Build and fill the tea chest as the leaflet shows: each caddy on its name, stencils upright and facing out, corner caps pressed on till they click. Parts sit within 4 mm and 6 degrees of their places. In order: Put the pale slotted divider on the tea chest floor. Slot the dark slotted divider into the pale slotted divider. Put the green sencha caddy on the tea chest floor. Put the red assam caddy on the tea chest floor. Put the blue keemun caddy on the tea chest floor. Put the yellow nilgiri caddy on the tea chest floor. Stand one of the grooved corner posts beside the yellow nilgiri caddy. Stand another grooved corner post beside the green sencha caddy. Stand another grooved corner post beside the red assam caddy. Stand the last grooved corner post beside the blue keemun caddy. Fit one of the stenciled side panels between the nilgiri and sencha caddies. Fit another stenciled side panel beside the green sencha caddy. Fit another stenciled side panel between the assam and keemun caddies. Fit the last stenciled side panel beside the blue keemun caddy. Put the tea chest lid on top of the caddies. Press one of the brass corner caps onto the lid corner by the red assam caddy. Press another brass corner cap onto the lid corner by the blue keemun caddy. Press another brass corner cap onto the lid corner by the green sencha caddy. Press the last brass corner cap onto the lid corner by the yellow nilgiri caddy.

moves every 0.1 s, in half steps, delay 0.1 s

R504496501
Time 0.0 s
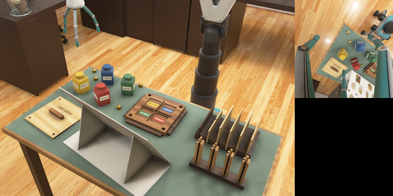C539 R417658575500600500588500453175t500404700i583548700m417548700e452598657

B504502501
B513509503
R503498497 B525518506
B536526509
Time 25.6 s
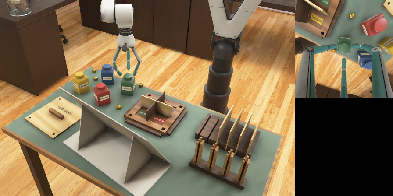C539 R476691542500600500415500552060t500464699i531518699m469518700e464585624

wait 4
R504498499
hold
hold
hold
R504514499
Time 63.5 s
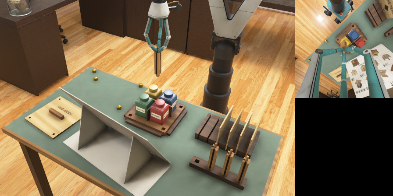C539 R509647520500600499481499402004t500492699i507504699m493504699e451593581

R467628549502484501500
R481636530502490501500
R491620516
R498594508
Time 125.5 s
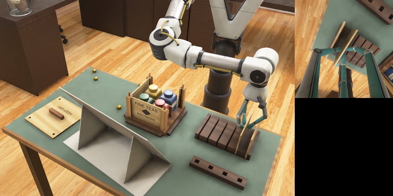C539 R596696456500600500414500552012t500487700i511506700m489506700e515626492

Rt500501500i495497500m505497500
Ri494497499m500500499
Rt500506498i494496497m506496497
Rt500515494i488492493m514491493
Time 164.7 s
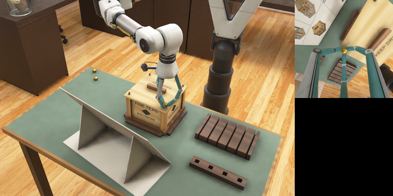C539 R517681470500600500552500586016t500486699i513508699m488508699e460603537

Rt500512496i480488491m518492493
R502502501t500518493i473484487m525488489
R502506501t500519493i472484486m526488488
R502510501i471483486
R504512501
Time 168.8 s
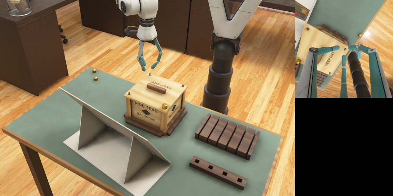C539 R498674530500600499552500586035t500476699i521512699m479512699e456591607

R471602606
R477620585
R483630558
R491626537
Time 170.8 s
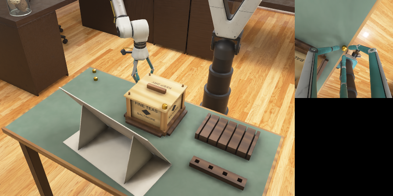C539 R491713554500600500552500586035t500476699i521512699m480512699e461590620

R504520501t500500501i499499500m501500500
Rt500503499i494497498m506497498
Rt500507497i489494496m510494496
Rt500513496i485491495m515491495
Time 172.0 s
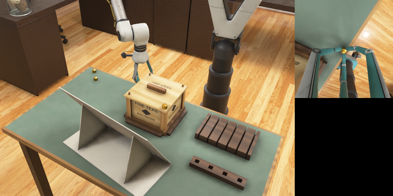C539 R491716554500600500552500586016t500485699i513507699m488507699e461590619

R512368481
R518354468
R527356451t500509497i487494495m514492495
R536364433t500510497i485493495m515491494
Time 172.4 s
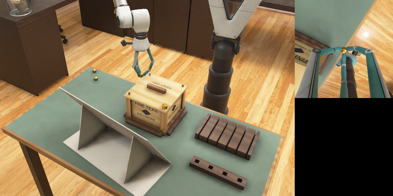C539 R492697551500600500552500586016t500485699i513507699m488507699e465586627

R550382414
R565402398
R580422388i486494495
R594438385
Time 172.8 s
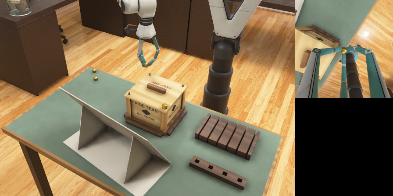C539 R499676539500600500552500586016t500485699i512507699m488507699e459589616

R604448391e459526288
R615454398e479516284
R622460408e499508287
R627470420e519506297
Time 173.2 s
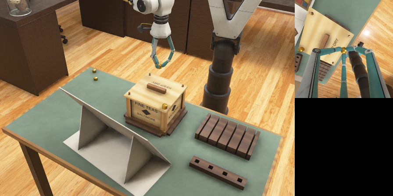C539 R515667520500600500552500586016t500485699i512507699m488507699e451595579

R618486436
R599504454
R568522472
R539536488
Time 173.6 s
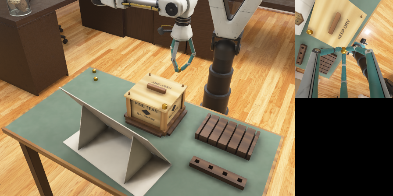C539 R534664508500600500552500586016t500485699i512507699m488507699e456596546

R518534497
R506522502
Rm516492494
hold
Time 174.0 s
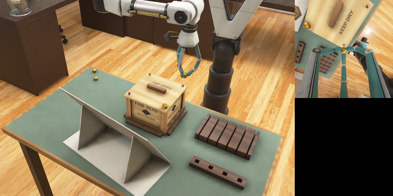C539 R539669506500600500552500586016t500485699i512507699m488507699e458600540

hold
hold
hold
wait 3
R503520503
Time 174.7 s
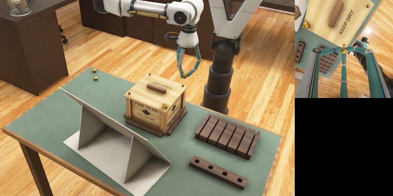C539 R539670506500600500552500586016t500485699i512507699m488507699e458600541

R501540502
R501552502
R501548502
R502536501
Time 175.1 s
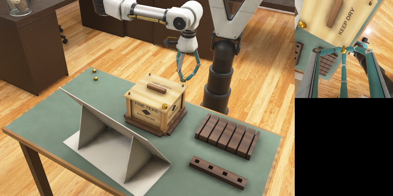C539 R539676507500600500552500586016t500485699i512507699m488507699e458603541

R504526501t500509497i485494494
R504514501
hold
hold
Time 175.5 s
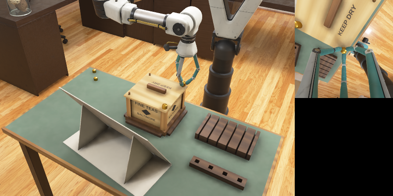C539 R539681507500600500552500586016t500485699i512507699m488507699e458605542

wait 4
R503498503
hold
hold
R504502501t499515495i478490491m524487489
R504506501t499518494i474488489m528485487
R502510501i474488488m528485486
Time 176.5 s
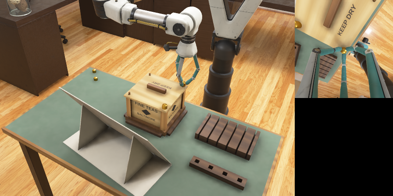C539 R539681507500600500552500586015t500486698i512507698m488507699e458606542

R502512501
R502512501i473488488
R504514501m527485487
R504516501
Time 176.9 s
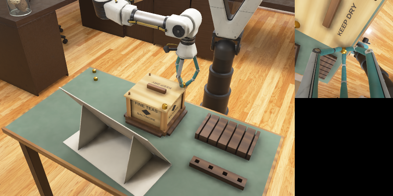C539 R539682507500600500552500586015t500486698i512507698m488507698e458607542

R502520501
R502522501
R502498501t500519492i476486489m526485488
hold
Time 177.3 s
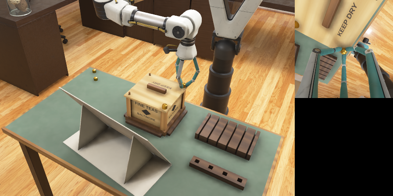C539 R539684507500600500552500586014t500486698i511506697m488507698e458607542

hold
hold
hold
hold
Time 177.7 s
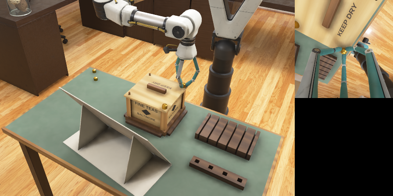C539 R539683507500600500552500586014t500486698i512506698m488507698e458607542

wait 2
R503498503t500514495i481491492m520488492
Rt500505499i493497498m507496498
Rt500499500i501500500m499500500
Rt500499500i501500500m499501500
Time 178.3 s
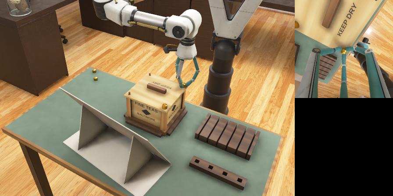C539 R539683507500600500552500586015t500486698i512506698m487508699e458607542

Rt500499500i501501500m499501500
Rt500498500i501501500m499501500
Ri501501500
hold
R504494501t500498500i503502500m497501500
R504474501t500495501i506504501m495503501
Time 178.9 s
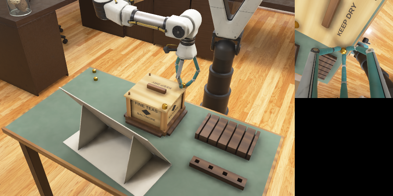C539 R539683507500600500552500586022t500482698i515507698m485509699e458607542

R501450502t500495501m495503501
R490424507
R474414517t500498500m498501500
R442424535i501501500m499500500
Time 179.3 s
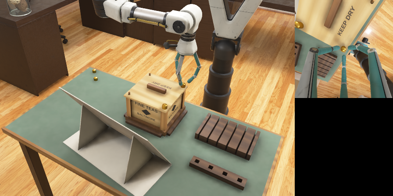C539 R538677507500600500552500586033t500477699i520511699m480512700e458604543

R414444552
R389474568
R373498578
R368520581
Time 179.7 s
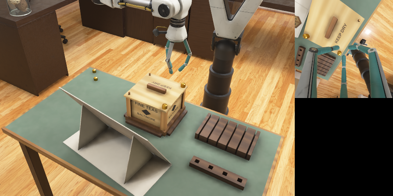C539 R526667514500600500552500586036t500476699i521512699m479512700e452597563

R368530581
R371540579
R371544577
R371546577e562464666
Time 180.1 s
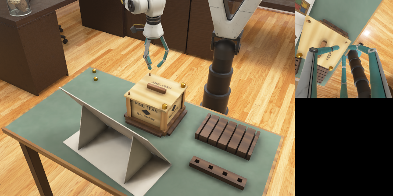C539 R503671527501600500552500586036t500476699i521512699m479512700e454593600

R370546577
R370546577
R370546577
R371548579e552476578
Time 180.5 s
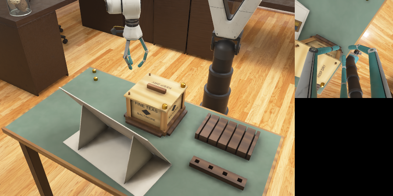C539 R481679540501600500552499586036t500476699i521512699m479512700e464587625

R371548579e542482556
R371550577e532490540
R372554575e520494525
R374560574e509502511
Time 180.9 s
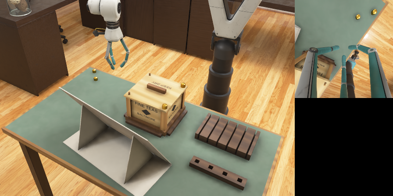C539 R459688553501600500552499586036t500476699i521512699m479512700e471584635

R379568571
R392576564
R410582553
R442574535
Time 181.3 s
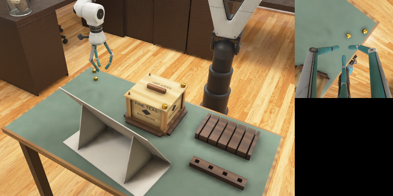C539 R438699565501600500552499586036t500476699i521512699m479512700e472584636

R469562520
R492536506
R499516502
hold
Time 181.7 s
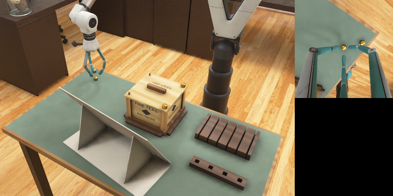C539 R430711570501600500552499586036t500476699i521512699m479512700e468586632

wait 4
R504496499
hold
hold
R502498499
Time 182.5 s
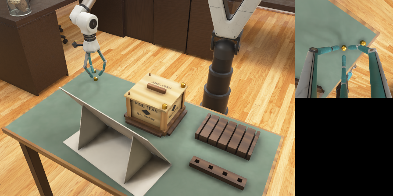C539 R430711569500600500552500586036t500476699i521512699m479512700e468586632

hold
hold
R506512500
R508526500t500502500i498499500m503498500
R508536500t500508500i493496500m508496500
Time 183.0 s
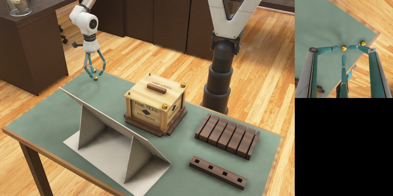C539 R430712569500600500552500586036t500476699i521512699m479512700e468586631

R504532499t500511500i490494500m510494500
R504520499t500502499i497498499m504498498
Rt500506498i491495497m509494497
Rt500511497i486492495m514492495
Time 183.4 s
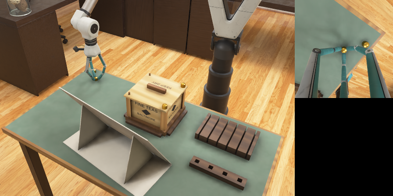C539 R431717569500600500552500586019t500484699i514508699m487508699e466587629

R502498501t500512497i485492495m515491495
hold
Rt500507498i490494497m509494497
Ri491494497
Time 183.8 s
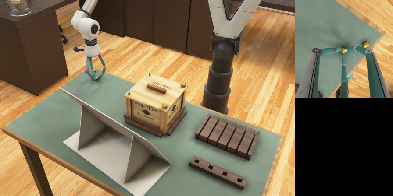C539 R431718569500600500552500586016t500485699i513508699m489507699e466587628

hold
R502488499
R506468495e509498513
R517442478e511500518
R534418454
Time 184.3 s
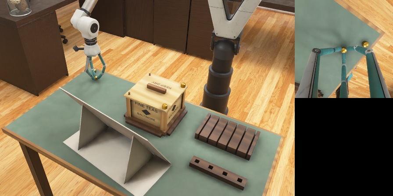C539 R431715569500600500552500586016t500485699i513508699m488507699e467587629

R550406427
R562406410
R569410397
R573416390
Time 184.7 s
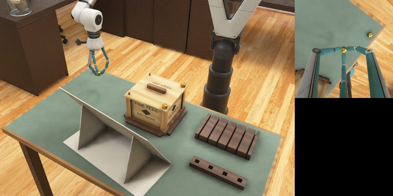C539 R438701557500600500552500586016t500485699i513508699m488507699e468586631

R574418388m510495496
R575420386
R576420389
R576420389
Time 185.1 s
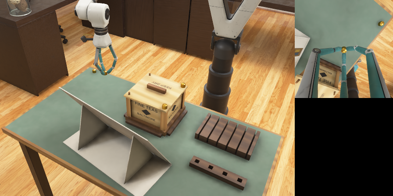C539 R450687538500600500552500586016t500485699i513508699m489507699e463587624

R576422389
R576424387
R576426387
R579428385
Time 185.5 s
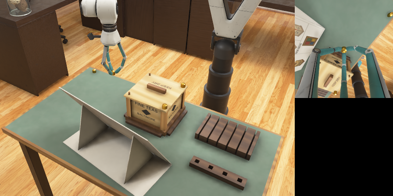C539 R463675520500600500552500586016t500485699i513508699m489507699e457590610

R578436387
R575448391e478502375
R565468404e487500392
R553492426
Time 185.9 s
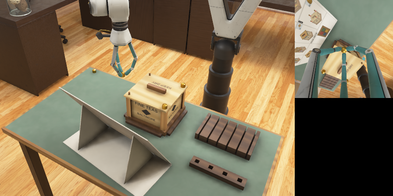C539 R475665501500600500552500586016t500485699i513508699m489507699e451593588

R537516452
R522534475
R509534490
hold
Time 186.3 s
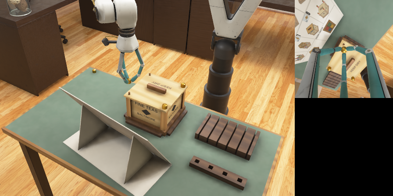C539 R481668492500600501552499586016t500485699i513508699m489507699e451594576

hold
hold
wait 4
R504518501
R504538501
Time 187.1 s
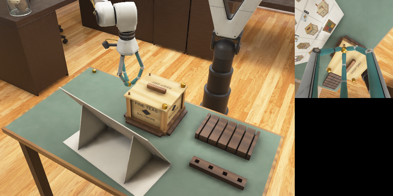C539 R481670492500600500552500586016t500485699i513508699m489507699e451594575

R506548502
R503546503
R504534501m509493496
R503526503
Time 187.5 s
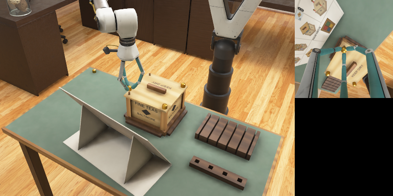C539 R481677492500600500552500586016t500485699i513508699m489507699e451596575

hold
R502506501
hold
hold
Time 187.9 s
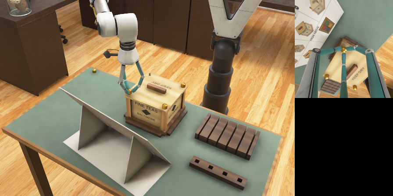C539 R481680492500600500552500586016t500485699i513508699m489506699e451598575

hold
Rt500509497i488494495m512493495
R504502501t500513496i483490493m517490493
R504506501t500514495i482490493m518490492
R504510501
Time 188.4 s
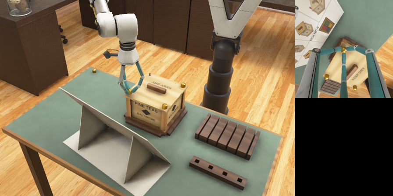C539 R481681492500600500552500586016t500485699i513508699m489507699e451598575

R504512501
R504512501
R502512501t500514495i482488492m518488492
R502516501t500516494i479486490m521486490
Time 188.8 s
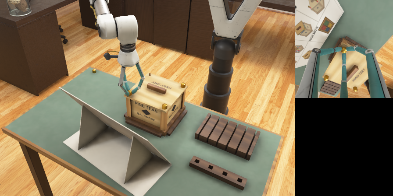C539 R481682492500600500552500586015t500486698i512508698m490507698e451598575

R502520501t500518493i476485489m523485489
Rt500520493i475485489m524484488
R501518502
Rm524485489
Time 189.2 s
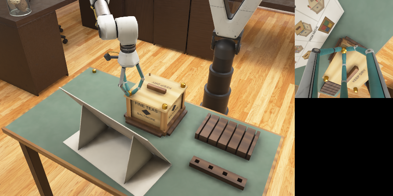C539 R481683492500600500552500586014t500486698i512508698m490507698e451599575

hold
hold
R502504501
R504496501t500515495i481488492m518488492
R504494501t500505499i493496498m506496498
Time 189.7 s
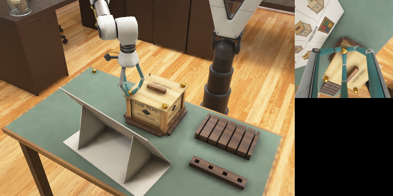C539 R481683492500600500552500586014t500486698i512508698m491508698e451599575

Rt500499500i501500500m499500500
R504496501t500499500i501500500m499500500
Rt500498500i501501500m499501500
Ri501501500m499501500
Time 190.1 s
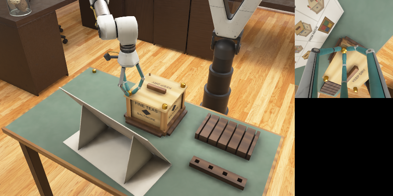C539 R481683492500600500552500586019t500483698i514509698m489509698e451599575

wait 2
R504494501t500498500i502501500m496501500
R504476501t500495501i505502501m493503501
R501456502t500495501m493503501
R496444513t500496501i504501501m495502501
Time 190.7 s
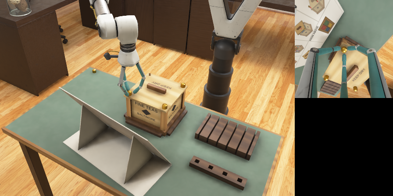C539 R481681492500600500552500586029t500479699i518511699m483511699e451598575

R487446530
R468460561m498500500
R451478592t500499500
R437502617m499500500
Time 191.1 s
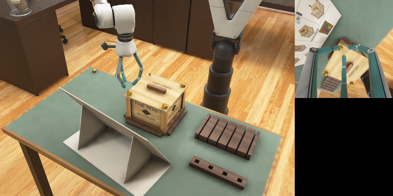C539 R478673498500600500552500586034t500476699i520512700m480512699e451595580

R432518628
R429530631
R429538631e544476638
R429542631e550478629
